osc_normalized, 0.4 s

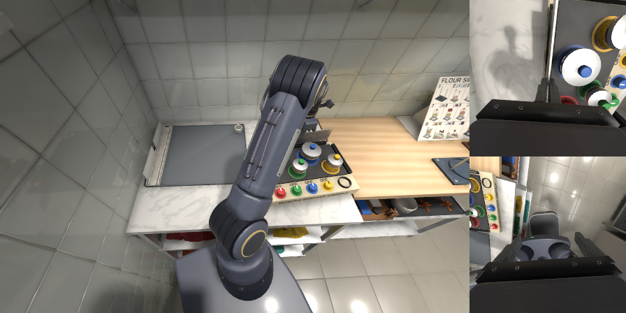R 369 -79 463, 0 0 -100, 0 -100 0, 110. L 475 496 128, 5 -2 -100, -23 -97 1, 4. Base. Head 68 52. Camera 1 71 717, 23 57 -79, 93 -38 0

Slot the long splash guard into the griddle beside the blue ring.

[0.000, -0.002, 0.000, 0.000, 0.000, 0.000, -1.00, -0.005, 0.023, -0.021, 0.000, 0.000, 0.000, 0.99, 0.000, 0.000, 0.000, 0.000, 0.000]
